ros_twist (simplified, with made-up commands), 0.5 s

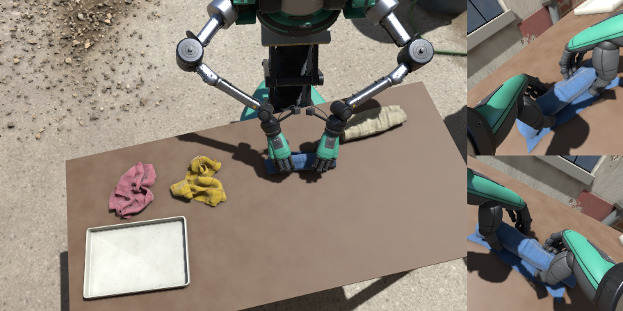R 565 -52 832, 5 28 -96, 98 17 10, 54, tips 15 12 125, 21 81 125, 4 81 125, -12 82 122, -28 84 110. L 568 41 830, 4 -24 -97, -98 17 -8, 57, tips 15 -11 124, 21 -83 125, 4 -83 125, -13 -83 121, -27 -85 110. Base. Camera 1152 -166 2154, -42 -7 -91, 0 100 -7

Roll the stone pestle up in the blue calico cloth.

right_twist: {linear: {x: 0.002, y: 0.001, z: -0.005}, angular: {x: 0.00, y: 0.28, z: 0.00}}
right_gripper: {position: 0.054}
right_thumb: {thumb_x: 0.000, thumb_y: 0.000, thumb_z: 0.000}
right_index: {index_x: 0.000, index_y: 0.000, index_z: 0.000}
right_middle: {middle_x: 0.000, middle_y: 0.000, middle_z: 0.000}
right_ring: {ring_x: 0.000, ring_y: 0.000, ring_z: 0.000}
right_little: {little_x: 0.000, little_y: 0.000, little_z: 0.000}
left_twist: {linear: {x: 0.002, y: 0.000, z: -0.004}, angular: {x: 0.00, y: 0.27, z: 0.00}}
left_gripper: {position: 0.057}
left_thumb: {thumb_x: 0.000, thumb_y: 0.000, thumb_z: 0.000}
left_index: {index_x: 0.000, index_y: 0.000, index_z: 0.000}
left_middle: {middle_x: 0.000, middle_y: 0.000, middle_z: 0.000}
left_ring: {ring_x: 0.000, ring_y: 0.000, ring_z: 0.000}
left_little: {little_x: 0.000, little_y: 0.000, little_z: 0.000}
cmd_vel: {linear: {x: 0.000, y: 0.000}, angular: {z: 0.000}}
